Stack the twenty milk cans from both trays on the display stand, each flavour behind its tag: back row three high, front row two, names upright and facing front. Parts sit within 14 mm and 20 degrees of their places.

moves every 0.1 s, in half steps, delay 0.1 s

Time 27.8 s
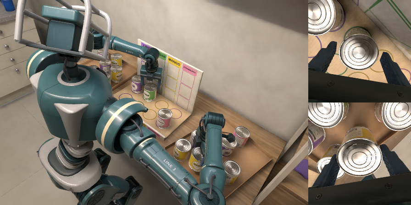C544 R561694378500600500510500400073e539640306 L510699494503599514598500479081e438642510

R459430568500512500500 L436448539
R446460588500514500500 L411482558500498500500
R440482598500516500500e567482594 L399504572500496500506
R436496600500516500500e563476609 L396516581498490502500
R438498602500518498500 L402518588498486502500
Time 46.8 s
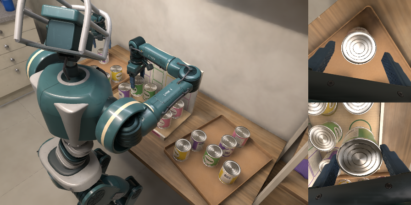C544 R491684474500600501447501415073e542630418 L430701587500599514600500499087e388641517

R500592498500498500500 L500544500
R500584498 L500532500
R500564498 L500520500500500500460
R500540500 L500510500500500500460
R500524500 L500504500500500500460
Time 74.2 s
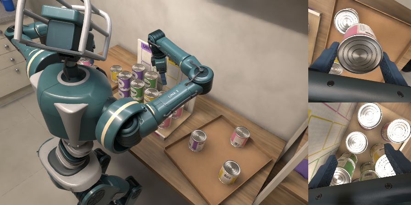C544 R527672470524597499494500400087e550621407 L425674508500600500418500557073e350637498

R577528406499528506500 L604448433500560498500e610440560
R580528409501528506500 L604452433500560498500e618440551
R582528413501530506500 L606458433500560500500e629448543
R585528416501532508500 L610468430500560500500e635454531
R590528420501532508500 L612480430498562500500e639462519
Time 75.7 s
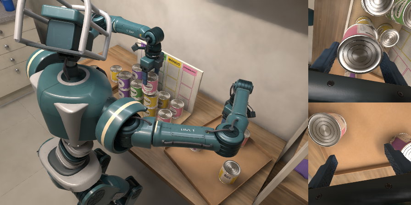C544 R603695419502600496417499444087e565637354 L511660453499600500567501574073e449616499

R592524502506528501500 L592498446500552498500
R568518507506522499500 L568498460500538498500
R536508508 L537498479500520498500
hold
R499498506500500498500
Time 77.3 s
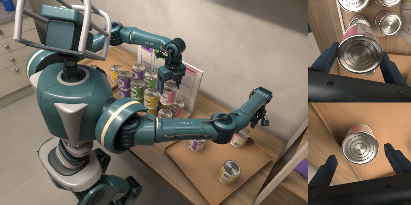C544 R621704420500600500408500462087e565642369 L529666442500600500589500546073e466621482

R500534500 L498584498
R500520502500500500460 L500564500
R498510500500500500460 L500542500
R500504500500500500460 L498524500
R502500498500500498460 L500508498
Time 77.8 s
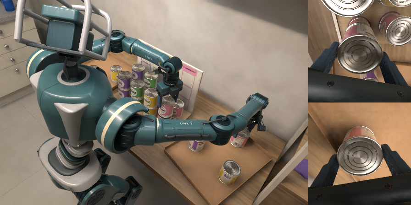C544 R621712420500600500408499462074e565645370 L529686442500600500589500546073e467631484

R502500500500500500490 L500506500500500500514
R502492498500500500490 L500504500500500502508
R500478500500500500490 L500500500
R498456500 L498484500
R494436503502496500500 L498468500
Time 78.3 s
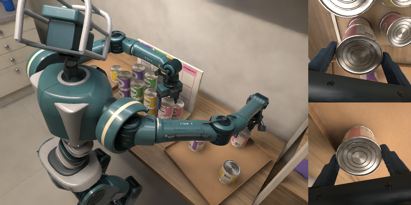C544 R621711419500600499408499462073e565645370 L529687442500600501589500546081e467631484

R483420505502488500500 L495440507
R469414507500478500500 L487422517500502500500
R447424511500466500500 L469430542502504500500
R430440516500454500500e499470462 L449454568502506502500
R423452521498448500500 L434478590502508502500
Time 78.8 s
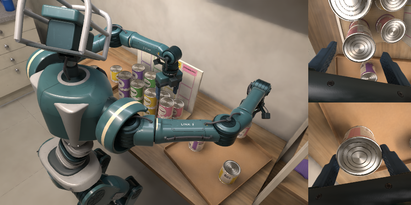C544 R615692421500600500415500448073e566637363 L526672446500600501589499545081e464624487

R419458526498446502500 L426496600503510504506
R420460528500444502500 L423504605505510503500
R422460530500444502500 L423506605505510503500
R423460534500444500500 L421506605505510503500
R421460538500444500500 L421506607505508503500e401504550
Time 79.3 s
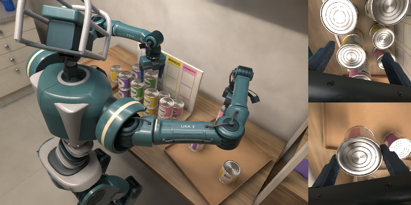C544 R594681427500600500450500413073e565632358 L507670472499600504593499537087e443623506

R424462540500444502500 L423506607504508501500e398506542
R426462539500444502500 L425504604504510501500e400508533
R428462543500444500500 L423506605505510503500e403510525
R429462545500444500500 L423508605505510503500
R429466549500444500500 L424516602504510501500
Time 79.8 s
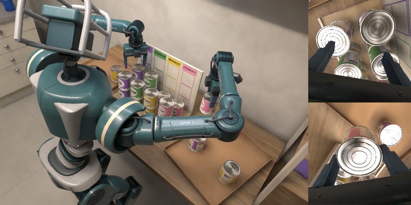C544 R574671438500600500500500400073e565628363 L486672500498600508596500529087e416626516

R430470551500444500500 L426526602504508501500
R432476552500444500500e491480554 L433550593504508501500
R432478554500446500500 L439570584504508501500
R435480556500448500500 L444586577502506502500
R438482555500450500500 L449588570502506502500
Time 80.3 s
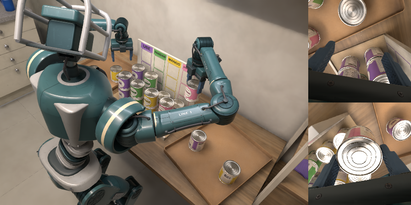C544 R555664451500600500549500413073e563624377 L467682525498599512598500521087e394633518

R453486545500460500500 L457576556
R467490530500470500500 L469556542504504499500
R482492515500484500500 L483530521e488504500
hold
hold
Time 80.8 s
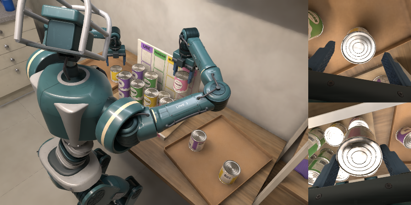C544 R544662461500600500575500433073e560622389 L457700538498599514599500517087e385639516

hold
hold
hold
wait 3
R500524502 L500518498
R502552502 L500536498
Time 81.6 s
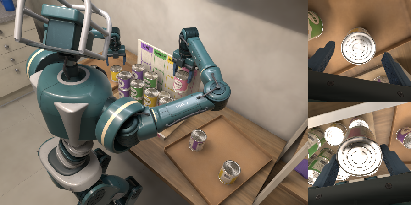C544 R544662461500600500574500433073e560622389 L458700538498599514599500517087e385639516

R502582502 L500548498
R502592500 L500544500
R500586498 L500532500
R500564500 L500520500500500500460
R500540500 L500510500500500500460
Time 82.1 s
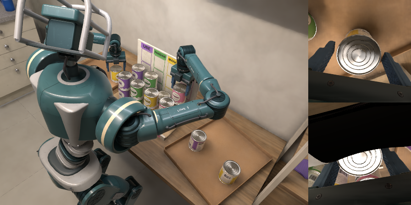C544 R544683461500600500574500433073e562632388 L458710538498599514599500517086e386642517

R500522498 L500504500500500500460
R500510498 L500500500500500500460
R500508500498500500514 L500498500500500500490
R500506500498500500508 L500488500500500500490
R500504500 L500472500500500500490
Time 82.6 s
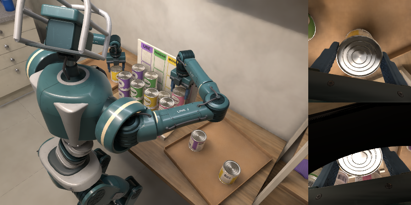C544 R544688461500600500574500433078e562635387 L458711538497599514599500517073e387643517

R500486498 L504442499
R500466498 L507418495500504500500
R501438496 L516400487500510500500
R504420487500502500500e498458490 L525392478500514500500
R512426463500506500500 L537392469500520500500e529454503
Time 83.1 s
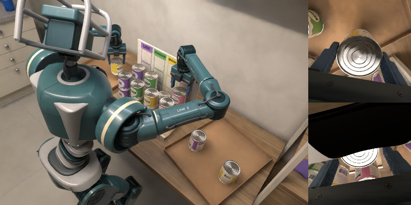C544 R544679461500600500574500433081e562632387 L460693536498599514599500512073e386638517

R521450435500510500500 L545396464500524500500
R535482409500516500500 L548398461502526500500
R542508391500520502506 L550402459500528500500
R543524385498520502500 L557412452500532500500
R545530385498522500500 L565428444500538500500
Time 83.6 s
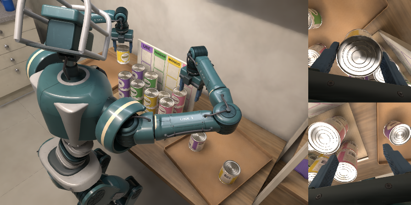C544 R553672440500600501565501424087e565628369 L472666526501599513599501489073e396627517

R547532386498522500500 L576454436500544498500
R550534388500522500500 L583478429500548498500
R550534390500524500500 L586494424500548500500
R552536392500526500500 L586500424500550500500e580492484
R555538395498528500500 L586502424500550500500e581490478
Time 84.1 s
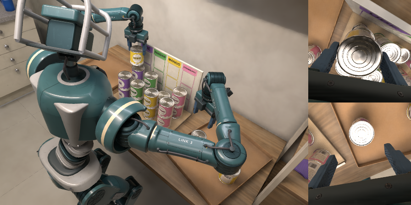C544 R566680410500600501547500412087e561635338 L493658508507599512586500450073e415622516

R557540397498528500500 L584502425500550498500e581494474
R560542400500530500500 L586502424500550498500e582496468
R564544402500532500500 L586502424500550498500
R569548407500534500500 L584502425500548500500
R571548417500534500500 L581500429500546500500
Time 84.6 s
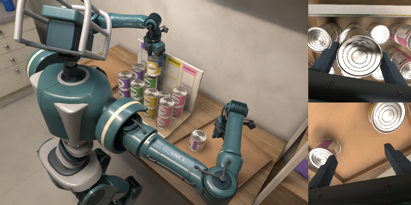C544 R583692383500600500521500402087e550639317 L516659488512599507554500416073e438620508

R562542435500530500500 L565500442500538500500
R547534455500524498500 L547500457500528498500
R525518478500514498500 L523498478500514498500
L507496493
R500498500
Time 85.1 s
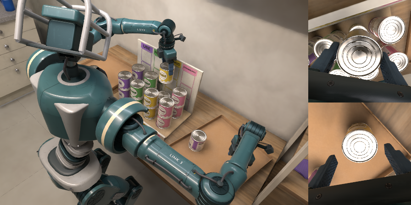C544 R595700371500600500501500400087e546639313 L529660477513599504531500405073e452621498

hold
R500504500 L498502500
R500522500 L498524500
R500544500 L498552500
R500558500 L500578500
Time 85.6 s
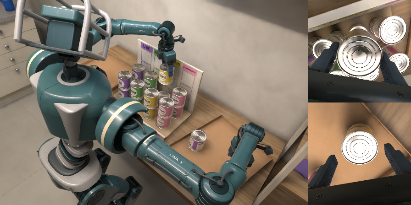C544 R595703371500600500501500400087e546639313 L529664477513599504531500405073e452622499

R500558500 L500592500
R500542500 L498584500
R500526500500502500460 L498564500
R500512500500502500460 L498540498
R500506500500500500460 L500524498500502500500
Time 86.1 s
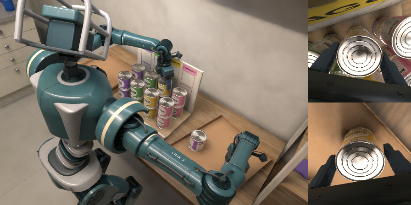C544 R595715371500600500500500400080e548640315 L529685477513599505532500405073e452633501

R500500500500498500460
R500498500500500500490 L500504500500500500514
R500484500500500500490 L500502500498500500508
R498464500500500500490 L500500500
R493428507502504502500 L498490500500500500500
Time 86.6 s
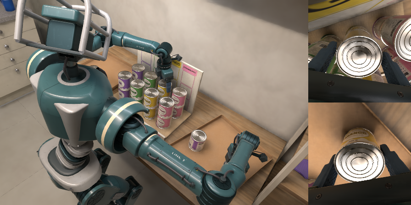C544 R595713371500600500500500400073e548640315 L529687477513599504531500405081e452634501

R484400515505510505500 L498478500
R462396537511526514500 L498462498500498500500
R438408562516542524500 L496448499496496499500
R422426576518552531500 L487432498490490492500
R415436582516556536500 L475424498481482485500
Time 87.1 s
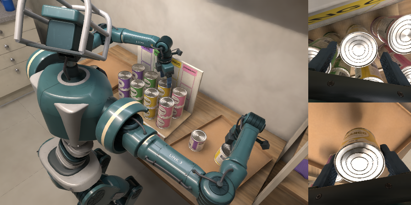C544 R586691380488599510477507403073e547639313 L529678477514599502533498406081e451631501

R409440585515556540500 L465428498472472478500
R409440587514556544500 L459440497463466476511
R411440586510556547500 L457452495459466477500
R411440584507554550500 L456458493455466477500
R411438584503550552500 L454460494452468480500
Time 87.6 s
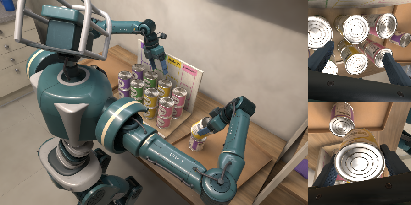C544 R562676402463587533431498428073e549638316 L519661476536591481552463423092e434631512

R411438584502548557500 L454460494450470480500
R411436586500546559500e508502511 L454460494450474482500e408532520
R413436584496542560500e516488524 L454460494449476485500e447516511
R413436582492538562500e520486531 L455458496447478485500
R415436584493536564500 L453458496445480485500
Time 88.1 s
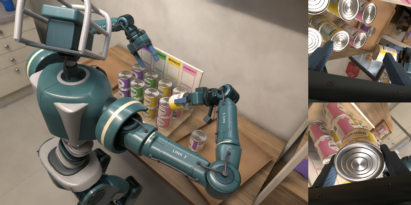C544 R539660423442563551419457461073e553638321 L507650474558569456558428464092e410639518

R415438582491532566500 L453458496443482486500
R415434582489528567500e522492545 L455456496441486488500
R417434581485524567500e526488556 L453456498441490488500
R417434581486520569500 L453454498441492488500
R418436579486516569500 L455456498443496489500
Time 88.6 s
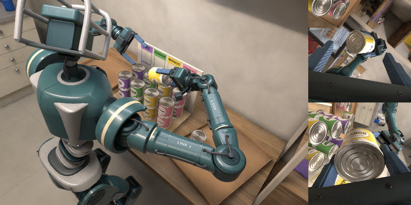C544 R516644444428531563451414486073e559635333 L494639473572532439550415515092e388650516

R422436576485512567500 L457458499448498491500
R434448564486508557500 L465468500458500491500e452518480
R452460549489504544500 L474476500468500493500
R474478527494502525500 L487488498483502497500
R492492510498502511500 L496496499
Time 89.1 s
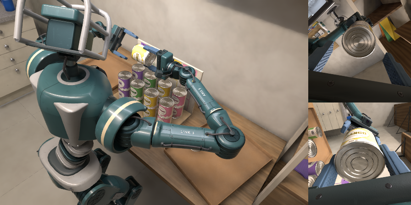C544 R499631460425502566498400500073e564636351 L485630473575501434543423547092e374655511

hold
hold
R500498500502500502500 L518500485
L534500472
L539500465
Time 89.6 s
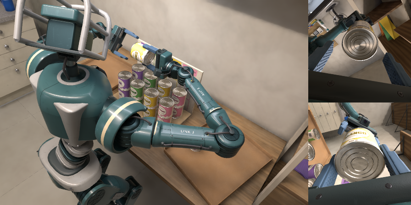C544 R498630461425500567500400500073e565637353 L487630471574500433543423548092e375656511

L535500468
L526498475
R500498500 L518500485500498500460
L507500493500500500460
L502500498500500500460
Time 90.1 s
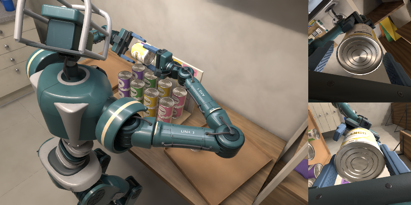C544 R499630461425500567500400500073e565637353 L495630465574500433543423548086e384657514

L500500500500500500460
L500500500500500500460
L500500500500500500490
R500498500500500500514 L500500500500500500490
L498500500500500500490
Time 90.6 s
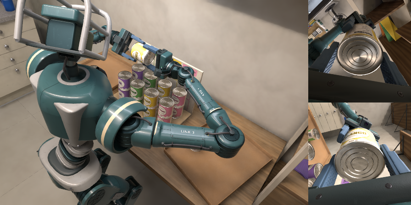C544 R499630461426500567500400500073e565637353 L495630465574500433543423548073e385657514

hold
hold
R502502498
R512502488 L495498507
R528502473 L490500514502500502500
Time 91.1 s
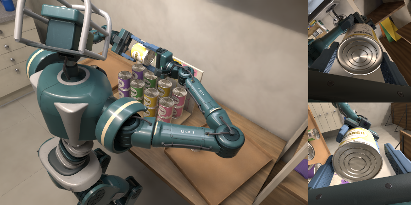C544 R499630460425500567500400500087e565637353 L494630465574501433544423547073e385657514

R549506455499500496500 L497506517508500509500
R565518442496498489500 L508512513515500516500
R575550440490492467500 L528524507525500526500
R574582445483486446500 L544532507535500537500
R576602446477482435500 L552536509540498542500e580422519
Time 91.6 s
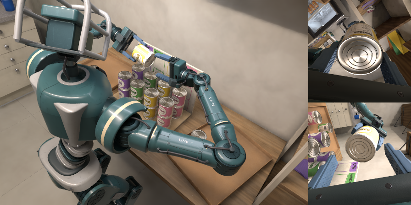C544 R514637448425516564483401504087e561637338 L497634468572523434556425536073e387651516

R578608444472478434500 L553536511540498544500
R579608440468474434500 L553536511542500543500
R581606439466472435500 L553536513542500545500
R585604439465472437500 L551534514542500543500
R585602439463470439500e506484525 L549532514542500543500
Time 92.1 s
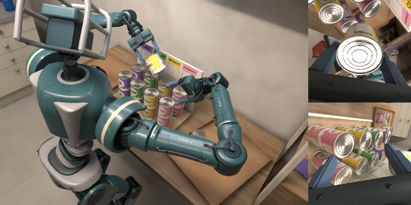C544 R535665433439570537430431516087e560634337 L511645472551572453584447511073e412631518

R585600439459468440500 L547530514542500543500e611430450
R587594438455468441500 L547528514542500545500
R588592436454468445500 L547524514540500544500
R584588437453468449500 L543526513537500540500
R572572449458472457500 L535518512530502531500
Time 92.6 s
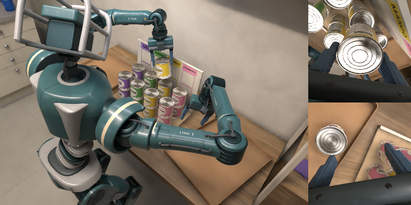C544 R557691416479597493402480509087e563631344 L524653476514598487599485498073e442615504

R554550462468480467500 L524512508522502523500
R529526479482488481500 L513506504512500512500
R511510494
R500502500498498498500
hold
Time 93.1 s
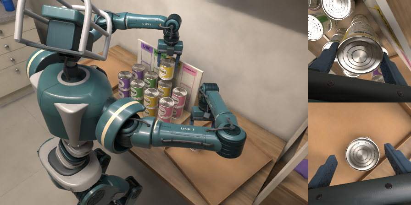C544 R567700410500596473400500498087e564632350 L528655477500600500600500497073e456612491

R500502500 L500500498
R500518502 L502518498494498501500
R499536504 L501536496490496500500
R499546504 L500546498
R498542502 L500540500
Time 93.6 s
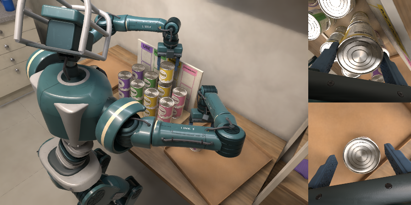C544 R567705410500596472400500498087e564634352 L528661477500600496600500499073e456615493

R498532500 L500528500
R500520500500500500460 L500518498
R500510500500500500460 L498508498
R500504500502500500460 L498504500500500500514
R500502500500500500460 L500504500498500500508
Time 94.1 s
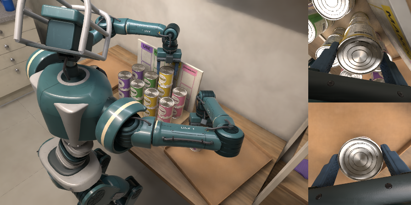C544 R567711410500596472400500498074e565636353 L528666477500600496600500499073e455618495

R500502500500500500490 L500504500
R500502500500500500490
R500500500502500500490 L500498500
R500486500 L500488500
R498466500 L500472500
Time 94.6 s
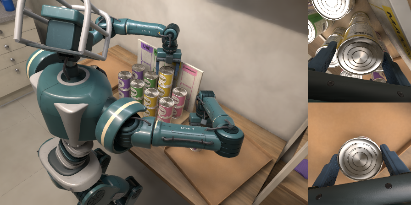C544 R567711410500596472400500498073e565636353 L528667477500600495600500499081e455619495

R494432501500496500500 L498446500
R487402504500490500500e496464490 L494428503
R469388511500476500500e496456499 L482428511502502500500
R450388517500460500500e495454509 L465440518502504500500
R435394523498448500500 L439468535500506500500
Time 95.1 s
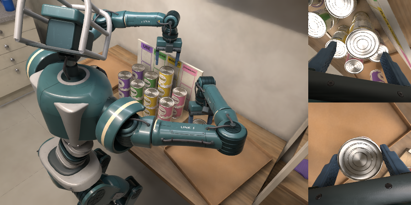C544 R562690412504596473401500485073e564630351 L526652478500600496600500498081e454612493

R430398530500442500500 L419496546500508500506
R427404537500438500500e489438544 L408522552500508502500
R426408543500436500500e480416548 L406532553500508502500
R423422550500432500500e473416557 L403540551500508500500e404518553
R423442560500428500500e475438567 L405544551502510500500
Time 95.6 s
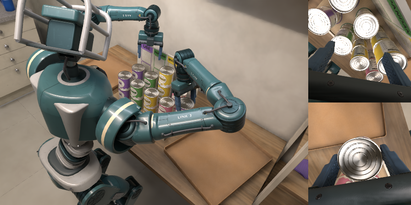C544 R543665421518596479424500435073e561614360 L504654490500600497600500491087e435613507

R422464568498426500500e479460579 L407548550502510502500
R426482576500424500500e478474585 L409550550500508502500
R427490584500424500500e476482585 L409550550500508500500
R430494589500424500500e472488586 L409550550500508500500
R433494595500424500500e470496586 L409550550500508502500
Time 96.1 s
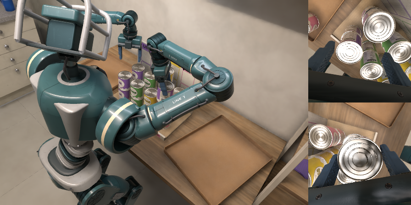C544 R523658440527596495483500401073e555604380 L479667503501600498598499483087e408620516

R436494600500424500500e468500583 L409550550500508502500
R441494606500426500500e465506579 L411552548500508500500
R444494611500428502500e462510576 L411552550502508500500
R449494614500430502500e460514572 L411552550502508500500
R451494616502430500500e457518570 L411550550502508500500
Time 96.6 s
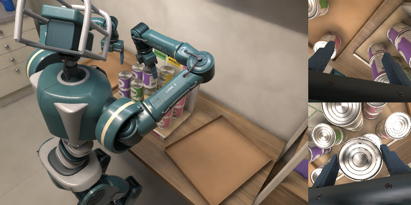C544 R506657467524596512549499413073e546604402 L455681517500600499597500475087e383629515

R455494617502432500500e453522569 L411552548500508500500
R458494621502432500500e449524568 L411552548500510502500
R463494624500434500500e441526567 L413552547502508502500
R466494620500438500500e434526564 L417548547502508500500
R473494600502450500500 L430540539
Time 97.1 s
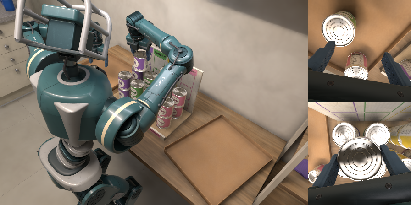C544 R494657498512596524591499458073e532610421 L432694529500600500595500468087e362636507

R483494576502464500500 L448528527500504500500
R495494541502480500500 L474514513
L493504505
R504496501
hold
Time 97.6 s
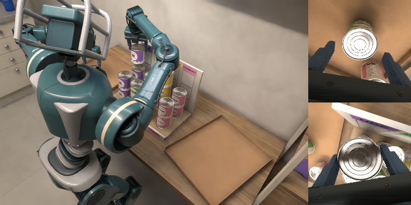C544 R490656511506596527598500480073e521614430 L422700534500600500594500465087e355638502

R502500500 L500504500
R504518499 L500522500
R504536499502498500500 L502544498
R502544500 L502558498
R502540498 L500560498
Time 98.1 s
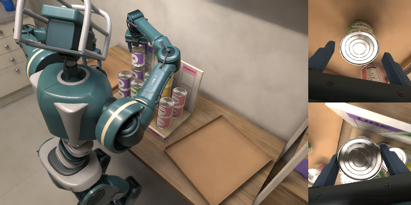C544 R491662511506596528598500480073e523616429 L423706534500600500594500465087e356639502

R500528498 L498544500
R500518498 L500526500500500500460
R500508500 L500512500500500500460
R500504500498500500500 L500506500502500500460
L500502500502500500460
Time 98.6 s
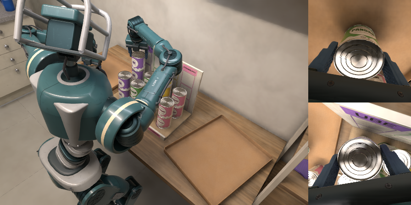C544 R491667511505596528598501480073e525619429 L423714534500600500594500465074e357640504

L500500500500500500490
L500502500500500500490
R500506500500500498514 L500500500500500500490
R500506500500500498508
R500504500
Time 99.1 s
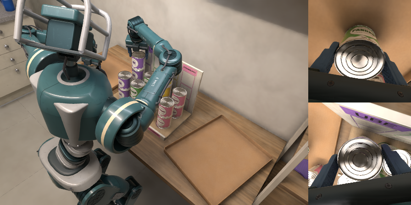C544 R491667511506596528598500480082e524619429 L423714534500600500594500465074e357640503

hold
hold
hold
R500498500 L500498500
R500490500 L500486500
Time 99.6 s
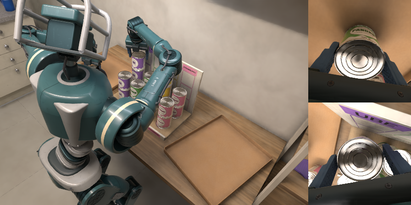C544 R491668511506596527598500480081e524619430 L423714534500600500594500465074e357640503

R498480500 L502464498
R499462496500502502500 L507428495497494496500
R499448492 L516402485495484493500
R501438480503506508500 L535396468486466488500
R498436466508512513500 L552408448477448484500
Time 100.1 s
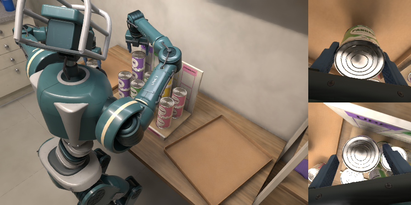C544 R490659510505596528598501479081e524616429 L425699532504600497596496473074e355639502

R501446445512520522500 L564422438468436481500
R498460429515524528511 L568432434462432482500
R498474419514528536500 L570436433459432485500
R500482417513530540500 L570436433455434487500
R504486418513528542500 L568436434452436490500
